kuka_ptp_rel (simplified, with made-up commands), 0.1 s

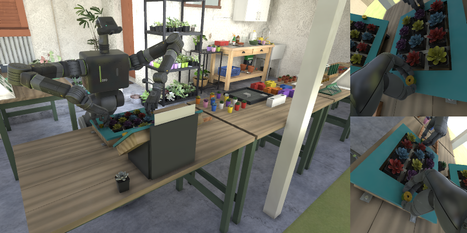R joints 110 61 -116 107 125 -52 -58, 428 -208 73, 0 0 -100, 5 100 0, 17, tips 14 31 124, 25 62 125, 6 63 125, -10 42 56, -22 42 51. L joints 134 36 -146 120 92 -14 17, 429 105 74, 0 1 -100, -52 85 1, 17, tips 15 -30 124, 24 -62 125, 6 -62 125, -10 -41 57, -22 -42 51. Torso joints 230. Base. Camera 1520 -559 627, -72 56 -41, 61 80 3

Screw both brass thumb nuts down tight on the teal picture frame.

R: PTP_REL {A1 0.62, A2 0.76, A3 -0.71, A4 1.37, A5 -2.15, A6 2.05, A7 4.36}
R: GRIP(2.1)
L: PTP_REL {A1 -2.97, A2 2.11, A3 3.88, A4 -1.35, A5 4.51, A6 -3.37, A7 -8.51}
L: GRIP(2.3)
L: SET_thumb({thumb_x -0.5, thumb_y 2.5, thumb_z 0.9})
